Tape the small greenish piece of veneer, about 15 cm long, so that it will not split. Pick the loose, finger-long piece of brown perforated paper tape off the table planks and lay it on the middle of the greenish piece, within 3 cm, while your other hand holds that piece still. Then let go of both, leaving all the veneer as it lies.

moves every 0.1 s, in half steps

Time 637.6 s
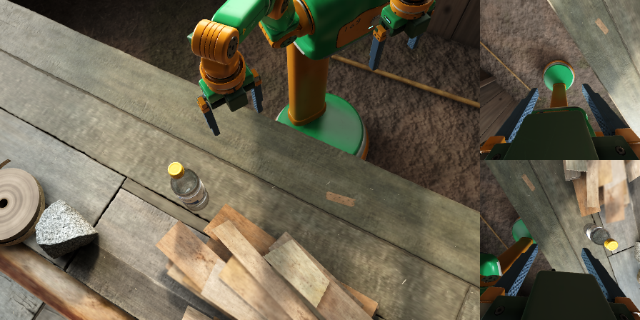C567 R477685345500600500412500453080e495649387 L553694379500600501412500453080e573653423

R501500504 L501500504
Le506504495
Le516506488
Le522510483
Le522512480
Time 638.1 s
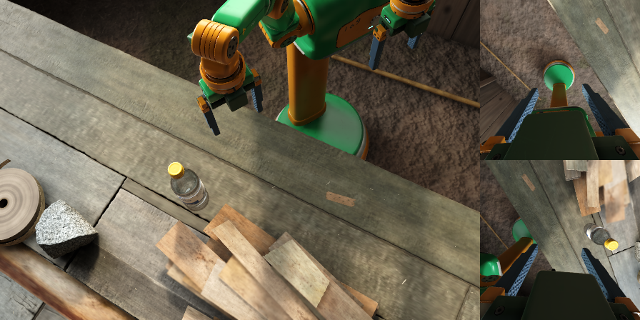C567 R477685345500600500412500453080e495649387 L553694379500600501412500453080e576654421

Le521516478
L501500501e518518478
R501500501 L501502501500500500460e515518478
R505508490497498500500 L498512491494504500460e511514479
R511520476494496497500e509506486 L491524476489512500460
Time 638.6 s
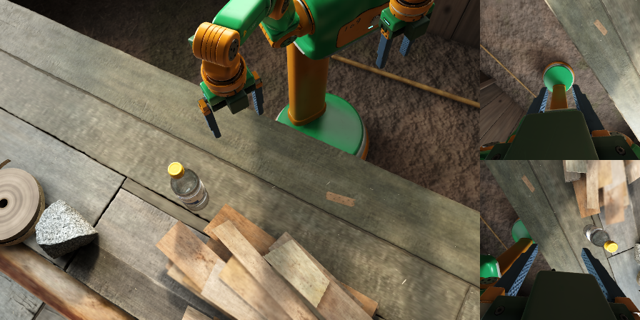C567 R478687343500600499412499452080e495649387 L553696377500600498411499455040e581658416

R517536457492494494500e517512477 L482540457483520499478
R521546443489494491500e517514471 L476552441479524498500
R524552437488492490500e514516468 L473558435476526498500
R525552436486492491500e510518469 L471560437475528499500
R525552436485492492500 L471558437475530499500
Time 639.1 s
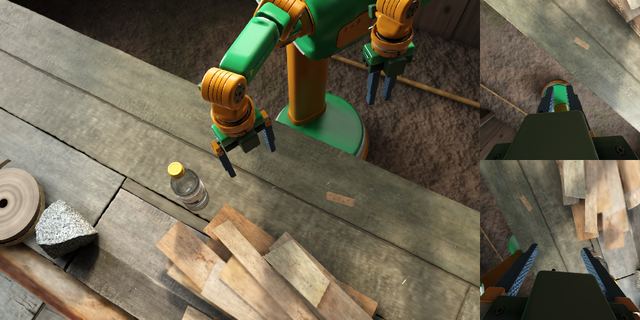C567 R483700327508599490416501446080e499653379 L546710362499598480403494477022e581662411

R524552437485492492500 L473558438475530499500
R524552437485492489500 L473560438475530499500
R524554437485492489500 L473560438473528500500
R524556437486492491500 L473560438473528500500
R524554440486492491500 L473560441475528499500
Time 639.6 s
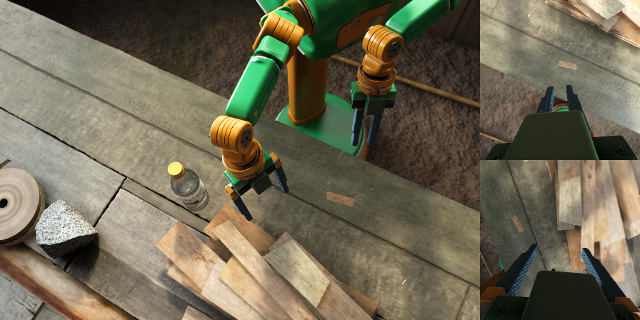C567 R489713312516597481420502440080e498659371 L539725347492592461400492502022e581670405

R522556441485492489500e497542462 L473564441475530499500
R522558441485492489500e500548462 L474564442475530499500
R521560443485492492500e500554462 L475566444475528499500
R521562448485492492500e497554464 L477566448473528497500
R517560457488494492500e494554470 L481564458476526498500
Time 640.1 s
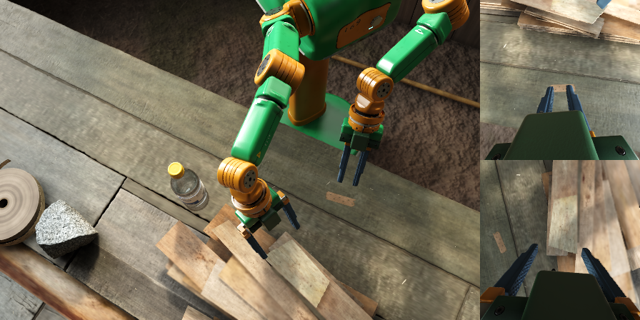C567 R494729296526592472425501434080e497672361 L531742331480582446404496529022e579683399

R513556467490494493500e493552474 L484560468480522499500e493560487
R509544481493496495500e497542481 L491548481489514500500e498556489
R503532492e502530490 L499538493e496546496
R503518500e503520494 L503522500e496528498
Le496512498
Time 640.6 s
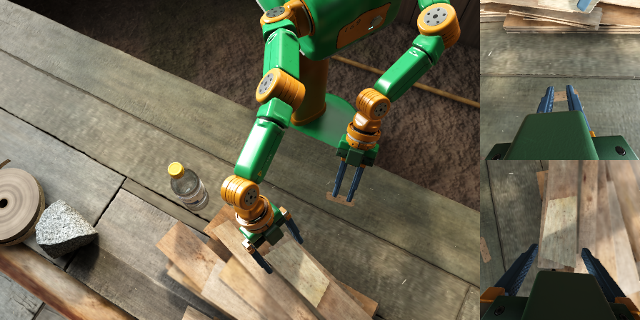C567 R496740290530590469427500432080e497681357 L528754326474577441408500540022e579694397

hold
hold
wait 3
R502498509 L503498506
hold
hold
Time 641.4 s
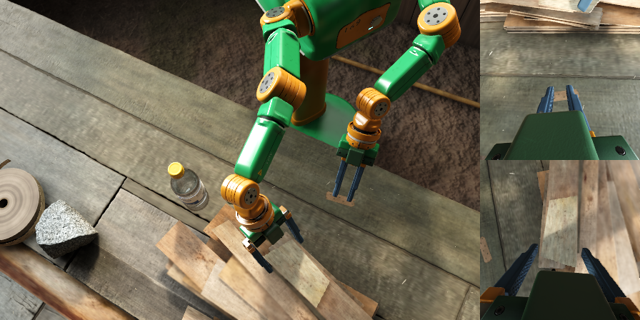C567 R496740291530590468427500432080e498680357 L528754326474577441408500540022e579694397

hold
R500500506 L500500506
R500500508 L498504507
R502500511 L495506507
R502502511 L497508506
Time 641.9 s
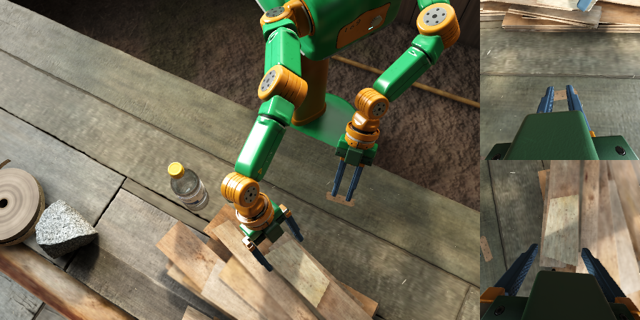C567 R496740292530590468427500432080e499679358 L528755327474577441408500540022e579694397

R502506509 L500510506
R501508504 L501510504
R501510504 L501510504e497516497
R501510504 L501510504e497516497
R501510504 L501508504499498499500e497514500
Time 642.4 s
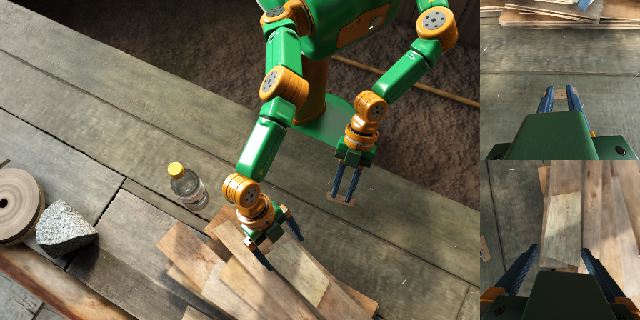C567 R496743292530590468427500432080e499680358 L528758327475577441408500540022e578696397

R501506504 L501508504
R501502504 L501510504
L501510504
L501508504
L501508504
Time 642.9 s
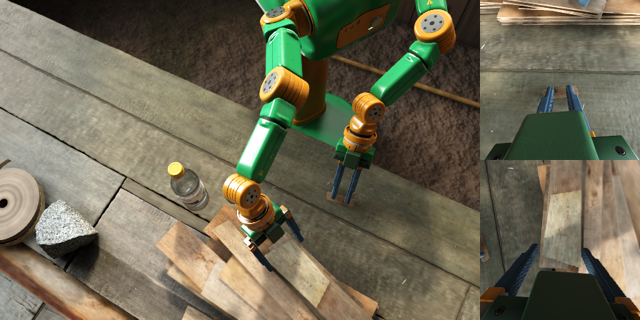C567 R496744292530590468427500432080e499680357 L527760327475577441408500539022e578698397

Re499506496 L501510504e500518500
L501500504e499504499
hold
hold
hold
hold
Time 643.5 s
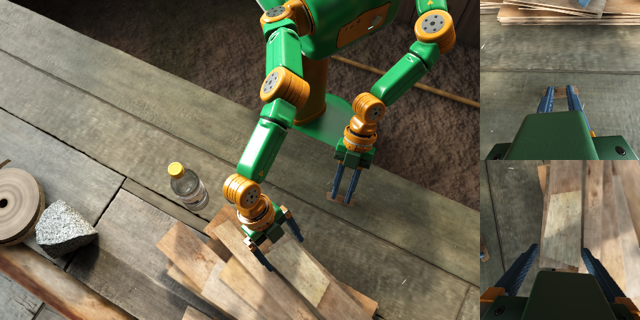C567 R497744292530590468427500432080e499680357 L527760327475577441408500539022e578699397

hold
L500504503
L501508504
L501508504
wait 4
R500500500
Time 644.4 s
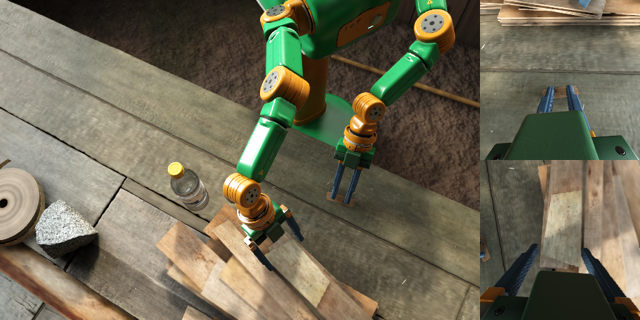C567 R497744292530590468427500432080e499681357 L527760327475576440408500539022e578699397

hold
R500500500
hold
hold
hold
R501498504500500500487 L501510504503500500490
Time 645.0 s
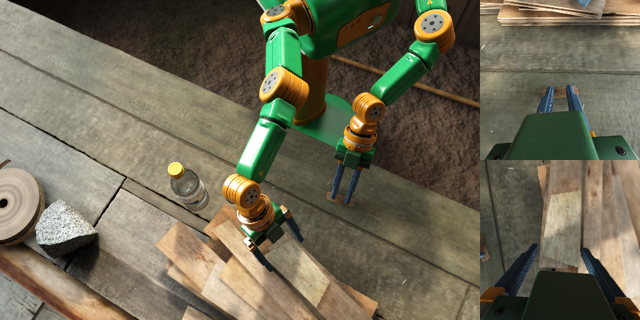C567 R496744292530590468427500432080e499681357 L527760327475576440408500539022e578699396

L501510504503500500490
R501500501 L501512504501500499490e501518501
L503510503501500499494e500514500
L503510503501500499494
R500496500500500500491 L503508500
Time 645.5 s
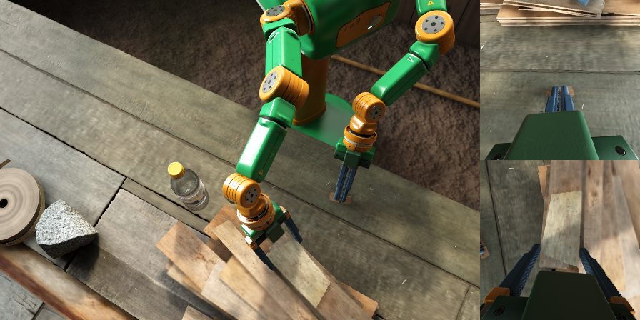C567 R497744292530590468427500432072e499681357 L527760327474576440408500539004e579700396

R501492501 L501506501
R501486501 L503496503
R501480501 L503486503
R500474503 L500476503
R500474506 L500472506
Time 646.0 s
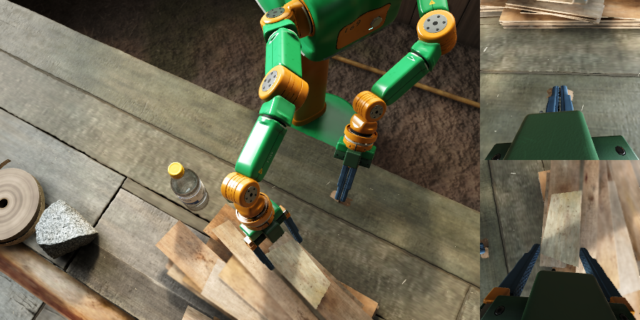C567 R496739292530590469427501432072e499679358 L527757327475577441408500539002e579698397

R501484507 L501480507
hold
R503500503
hold
hold
hold
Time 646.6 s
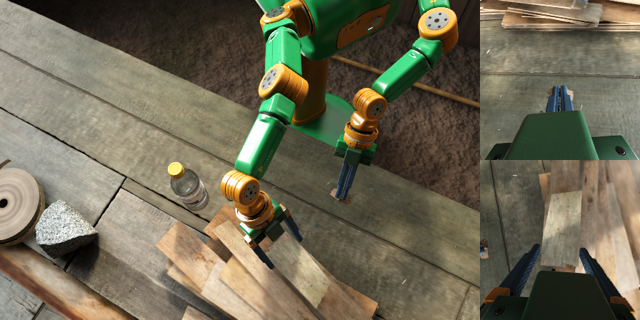C567 R497738292530590469427501432072e499679358 L527756327475577441408500539002e579697397

R501498507
R501498507
hold
hold
R513496520500498500500 L504484507500502500500
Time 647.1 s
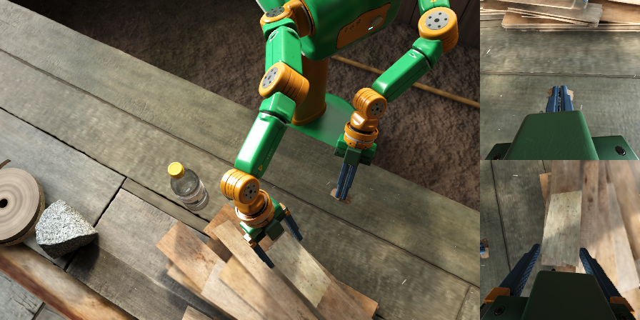C567 R497738292530590469427500432072e499678358 L527756327475577441408500539002e579697397

R525494539500492500500 L508468512
R539492560500484500500 L509460516500504500500
R548494573501474501500 L512458516
R551498579503470500500e530460532 L512458513499502501500
R551502579503470500500e524466532 L511460512499504501500
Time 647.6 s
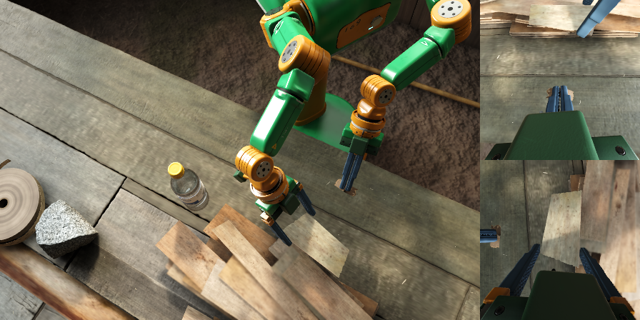C567 R506736306534590473438499421072e509667366 L530746329474576441409500541002e585690398

R551508576503470500500 L512466510500504500500
R549516574503468500500 L512470508
R547528571503468500500e533498516 L513478505500502500500
R541540565503470500500e535510506 L510486502500504500500
R533550554503472500500e533524494 L508498500
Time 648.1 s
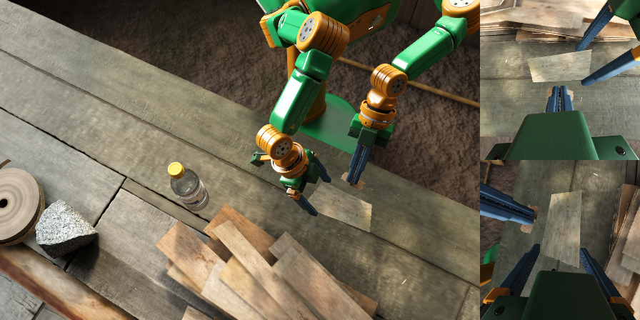C567 R518742324539590483461500408072e518663373 L533739330472577442410500544002e588687399

R524554541503476500500e523530487 L506508497500502500500
R514552527501482501500e513530482 L503518494500502500500
R508544517500486500500e511528482 L500524492500504500500
R504534510e511528485 L499532490
R501526507e509524489 L498536491
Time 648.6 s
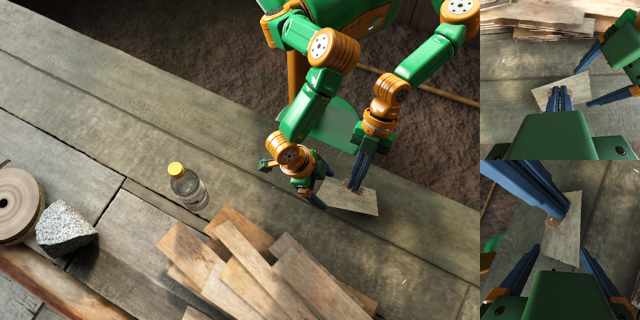C567 R522755330542590490476501403072e522670369 L533744328470577443411500546002e588691398

R500514503 L499524496499502499500
L500508500
hold
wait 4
R501500501
hold
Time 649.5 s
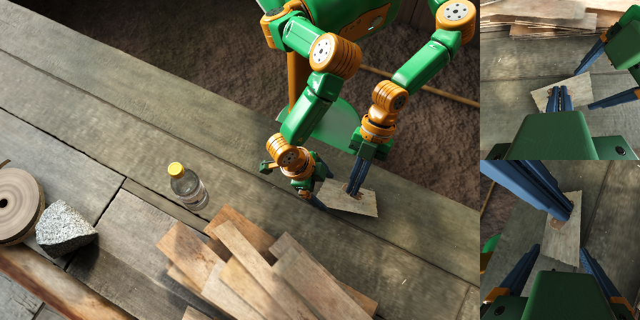C567 R522757330541590490476501403072e523672368 L533747327470577443412501547002e586693397

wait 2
R500502503 L501502504
R500506503 L500506503
R501508501 L501510501
R501510501 L500512500
R500510503 L500512500
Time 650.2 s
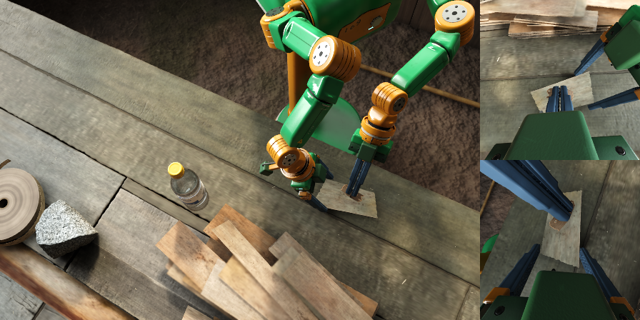C567 R522759330541590490476501403072e523673367 L533749327470577443412501547002e586694397

R500510503 L500510503
R500510503500500503500e510516496 L500510503
R500498503501500501500e501502499 L501496501
hold
hold
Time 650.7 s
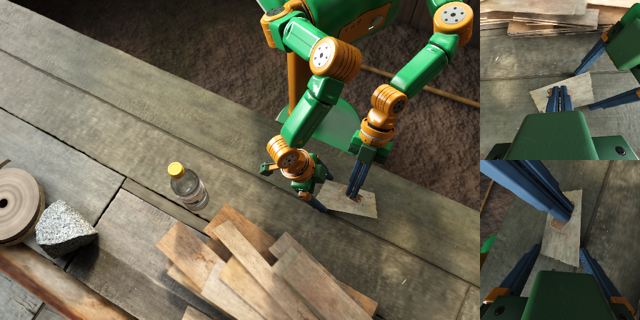C567 R522759330541590490476500403072e523673367 L533750326470577443412501547002e586695397

hold
hold
L501500504
L501502504
L501506504
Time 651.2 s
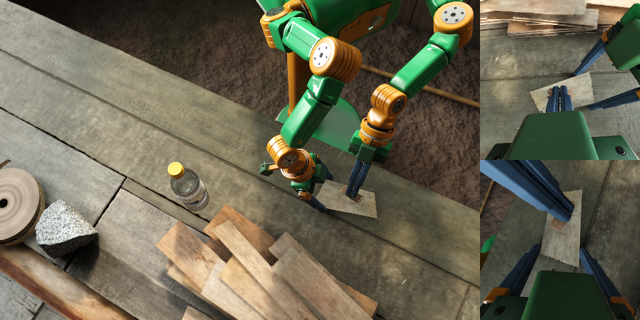C567 R522759330541591490476500403072e523673367 L533750326470577443412501547002e586695397

L501506504
hold
hold
hold
L500500503
L496504501
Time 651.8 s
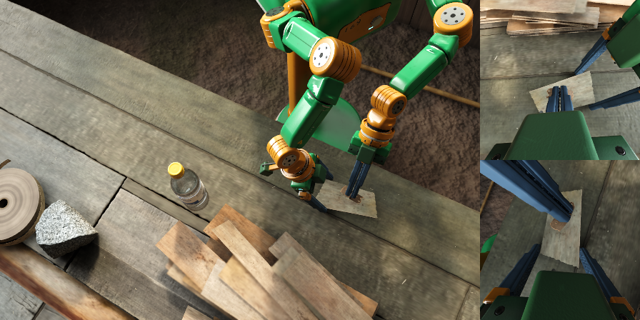C567 R522759330541591490476500403072e523673367 L533751326470577443412501547002e586695397

L493508501
L494508503
L497508503
L500510503
L503510503
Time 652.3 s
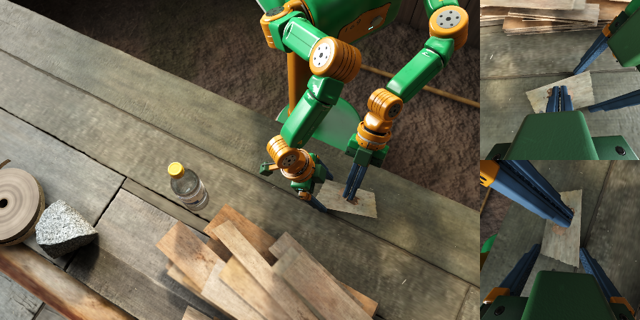C567 R522759330541591490476500403072e523673367 L531754326470577443412501547002e584697397

L503510503
L501510504
L501510504
L501510504
L500508503
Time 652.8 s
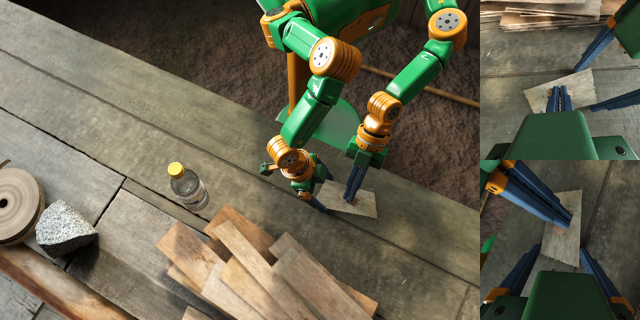C567 R522759330541591490476500403072e523673367 L532757326470577443412501547002e584699397

L500508503
L501510504
L501510504
L503510503
L500510503
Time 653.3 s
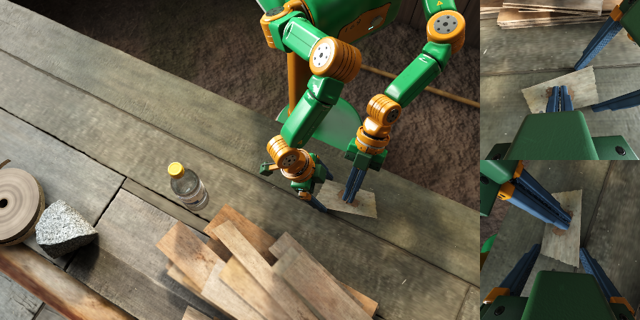C567 R522760330541591490476500403072e523673367 L532759326470577443412500547002e584700397

L501500504
hold
hold
hold
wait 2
L500498503500500500512
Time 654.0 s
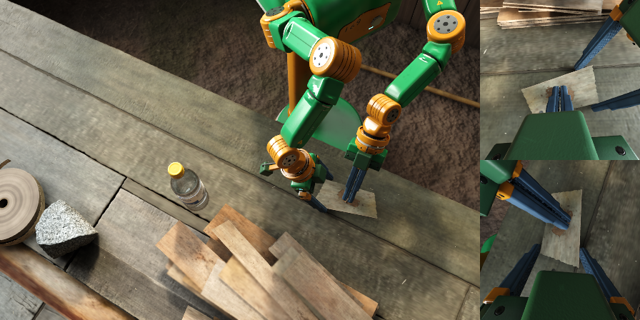C567 R522760330541591490476500403072e523673367 L532759326470577443412500547002e584700397

hold
L500496503
L501494504
L501492504
L500488503
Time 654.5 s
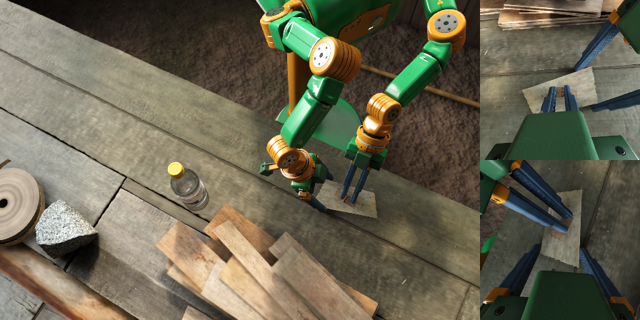C567 R522759330541591490476500403072e523673367 L532758326470577443412500547014e584699397

L500486503
L501490504
hold
hold
hold
L503482506
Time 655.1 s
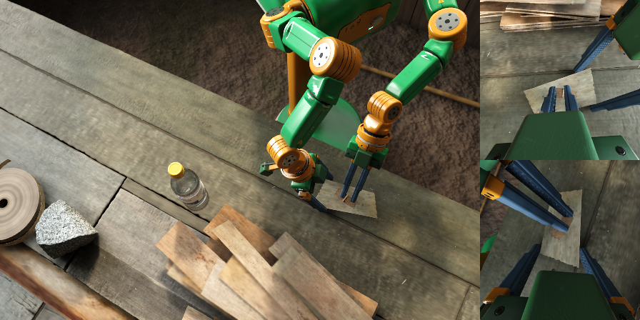C567 R522759330541591490476500403072e523673367 L532756326470577443412500547014e584698397

R500496503 L505466512499500501512
R500490500500502500500 L509454522
R497480497500506500500 L514448530500500500526
R493464493499512501500 L521448543
R488450484497518500500 L525452553500500500533
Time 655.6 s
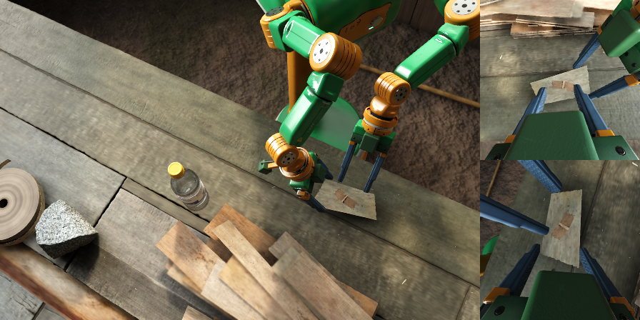C567 R522757329541591489473501404072e523671369 L534746331470577443412500547050e592690399

R481438474499524499500 L525460556
R475432461500526500500 L525470553
R465436448500528500500 L519480542
R457448439497530500500 L514490527
R452462430497530500500 L505496514
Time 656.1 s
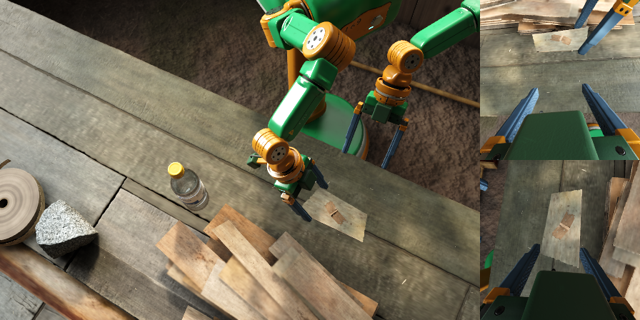C567 R513739317537591479450501414072e519668369 L541737343470576443412500547080e601683404

R448474426497530500500
R447488424497530500500
R447500424496528501500
R455510433496522501500
R461518446496516501500
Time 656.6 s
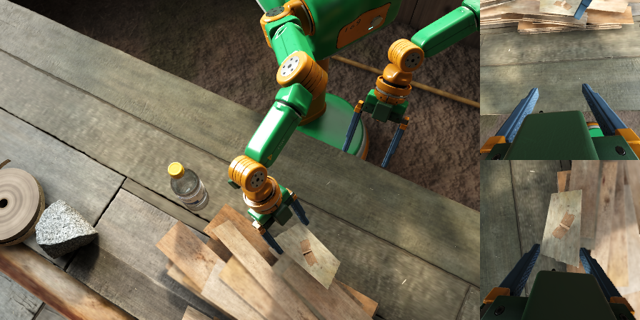C567 R500737298531591472431501428072e506676360 L541737343470577443412500547080e602682404

R475522464
R485522478
R493518490
R497514500
R501510504
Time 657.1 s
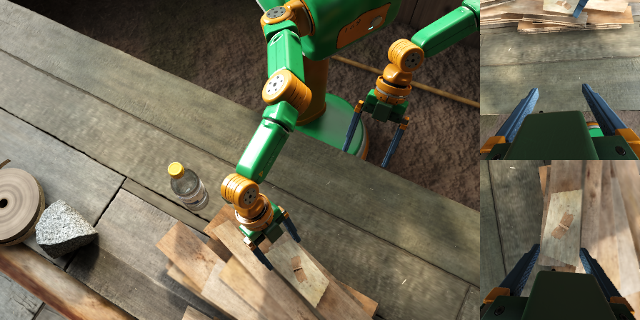C567 R496742292529591470428500430072e500683357 L541737343470577443412500547080e602682405

R501508504
hold
R501502504500500500510
R501500504500500500504
R501500504
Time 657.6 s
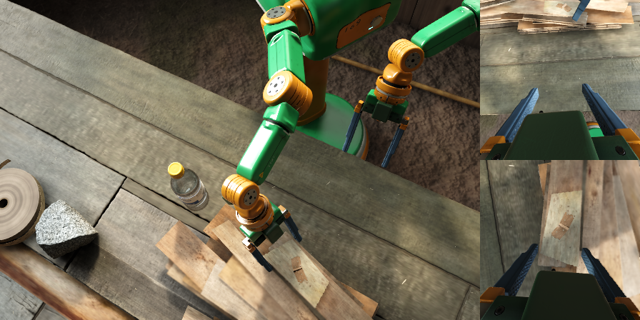C567 R496744292529591469428500430076e501683357 L541737343470577443412500547080e602682405

R501498504500500500504
hold
R501492504
R501484504
R501474504
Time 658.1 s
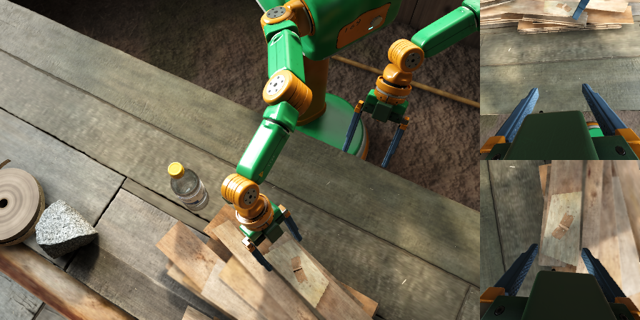C567 R496742292529591470428500430080e500682357 L541737343470577443412500547080e602682404

R501468510
R503460521
R506456536
R508458553
R510464561e531448534
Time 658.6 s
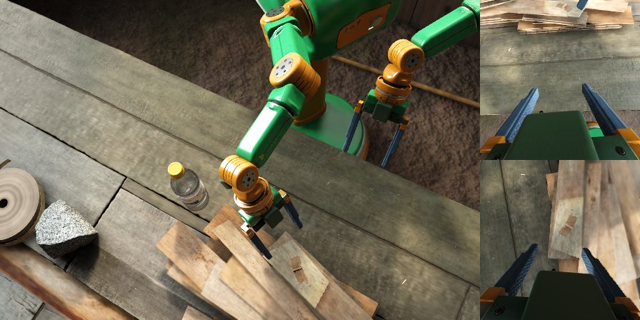C567 R496732298529590469428499430080e506673361 L541737343470577443412500547080e602682404

R509474557501500499500e523458531
R507484546
R503494527
hold
hold
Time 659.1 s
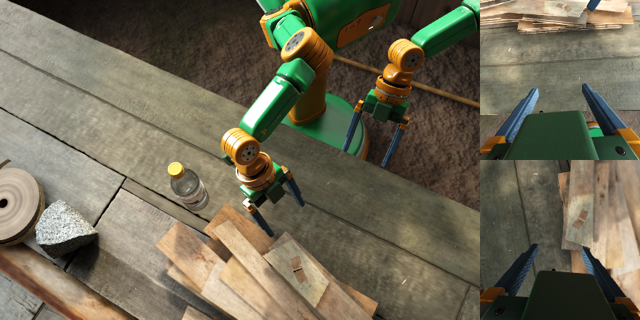C567 R498728307530590469428500431080e510666367 L541737344470577443412500547080e602682404

hold
hold
hold
hold
hold
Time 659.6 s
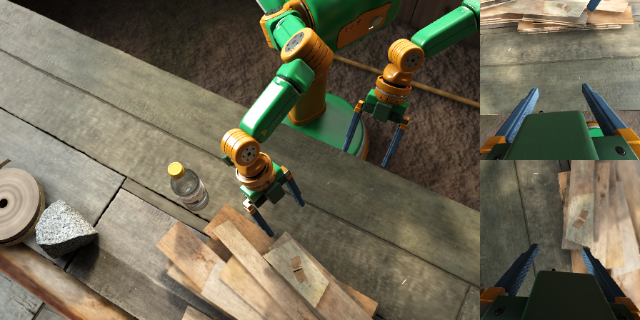C567 R498728307530590469428500431080e510666367 L541737344470577443412500547080e602682404

hold
hold
hold
hold
hold
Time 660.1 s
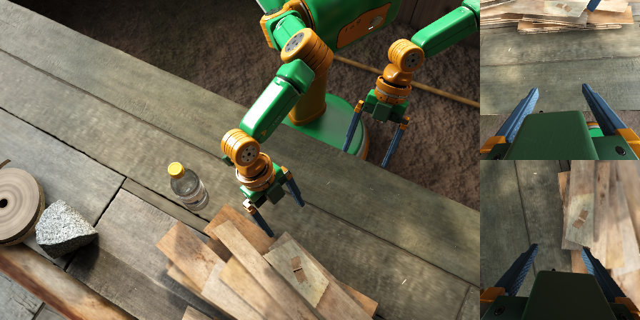C567 R498728307530590469428500431080e510666367 L541737343470577443412500547080e602682404

done
